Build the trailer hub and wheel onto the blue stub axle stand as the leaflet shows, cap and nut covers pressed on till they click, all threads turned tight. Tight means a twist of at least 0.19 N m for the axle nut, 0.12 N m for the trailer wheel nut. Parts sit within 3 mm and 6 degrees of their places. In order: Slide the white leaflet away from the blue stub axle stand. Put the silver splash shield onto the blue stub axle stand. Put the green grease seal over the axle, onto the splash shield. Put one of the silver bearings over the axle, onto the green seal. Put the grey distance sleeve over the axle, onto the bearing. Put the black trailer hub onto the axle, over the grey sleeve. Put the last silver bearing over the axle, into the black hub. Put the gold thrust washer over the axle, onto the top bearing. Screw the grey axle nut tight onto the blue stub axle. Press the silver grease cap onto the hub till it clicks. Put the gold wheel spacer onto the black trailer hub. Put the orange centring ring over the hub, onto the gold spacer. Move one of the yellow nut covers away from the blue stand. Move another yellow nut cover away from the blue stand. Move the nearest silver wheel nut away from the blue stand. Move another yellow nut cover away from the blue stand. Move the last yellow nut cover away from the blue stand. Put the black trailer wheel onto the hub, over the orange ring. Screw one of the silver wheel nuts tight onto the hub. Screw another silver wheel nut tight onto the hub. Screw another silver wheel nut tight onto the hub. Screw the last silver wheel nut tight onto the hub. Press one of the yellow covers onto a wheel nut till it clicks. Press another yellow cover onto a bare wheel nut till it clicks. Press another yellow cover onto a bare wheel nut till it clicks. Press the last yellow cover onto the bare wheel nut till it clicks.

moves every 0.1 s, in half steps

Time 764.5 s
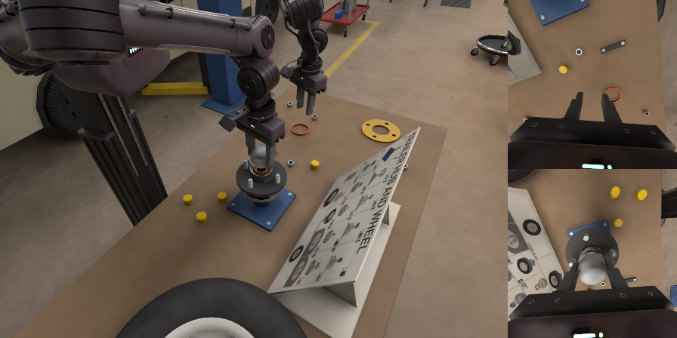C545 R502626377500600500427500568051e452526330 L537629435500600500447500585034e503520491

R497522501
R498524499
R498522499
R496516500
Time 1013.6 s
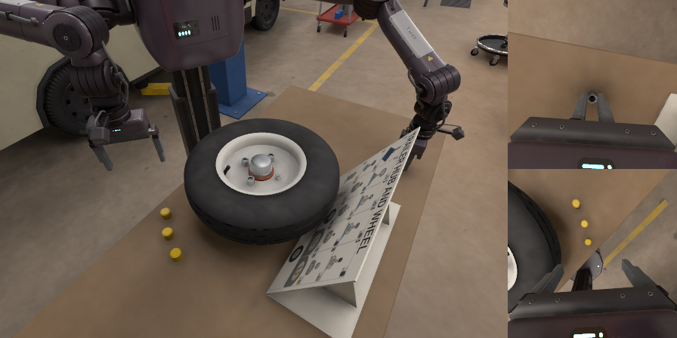C545 R429617367500600501402500479110e359527376 L616666407500600500452500412018e579556460

L497470503500498500500
L493438501500492500500
L479410504500472500500
L458396505500452500500
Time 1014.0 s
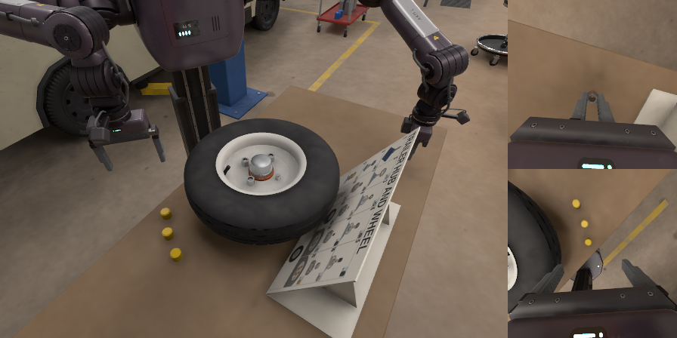C545 R429617367500600502402500479110e359527376 L614654407500600499461500408018e581551466

Re505498498 L435398508500442500500e507460552
L413408507502438501500
L399420505502438501500
L392428502500438500500e498464519
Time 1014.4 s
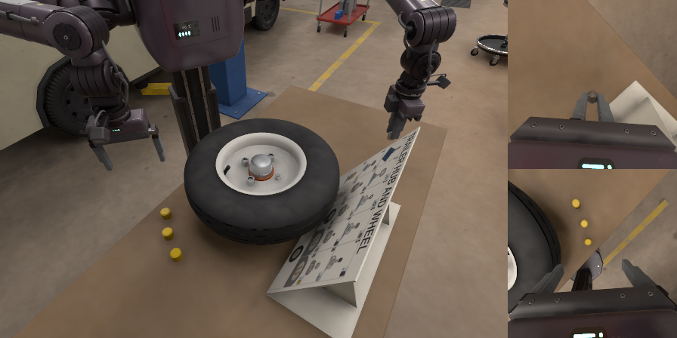C545 R429617367500600502402500479110e359527377 L595632408501600499511499401018e582544478

L387436497502438501500e496452500
L381442490501438503500e494456484
L379450485501438503500e492458470
L380456479502438501500e487454450
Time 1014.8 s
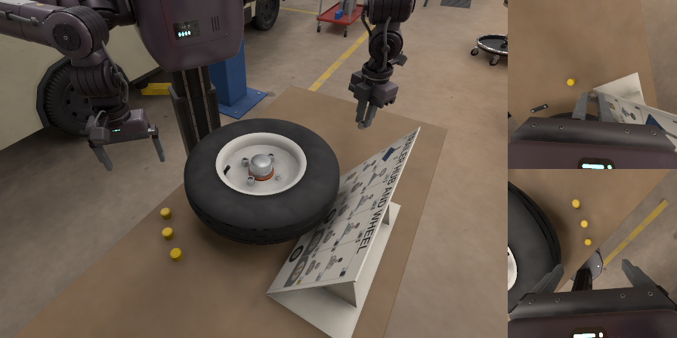C545 R429617367500600502402500479110e359527376 L569620405501600500554499416018e581534477

L381460468502438501500e483454435
L382464460499438502500e472448421
L384470450499438502500e465452412
L388474443499438502500e452454402
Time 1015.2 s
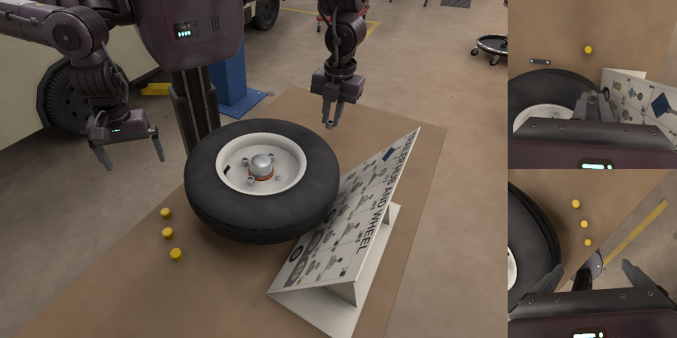C545 R429617367500600501402500479110e359526376 L545613395501600500587499450018e576524462

L391480435499438502500e447466399
L394484428499438502500e438474400
L400492424499440502500e430482403
L407502423500442500500e428500406
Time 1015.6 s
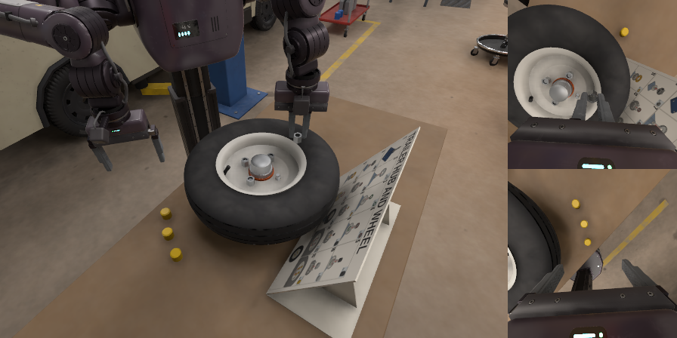C545 R428617367500600502402500479110e359527376 L522611379501600501600499494018e562517440

L426516436500448500500e441520421
L446528454499460502500e456530441
L475548478497476501500e479534464
L494560495497490501500
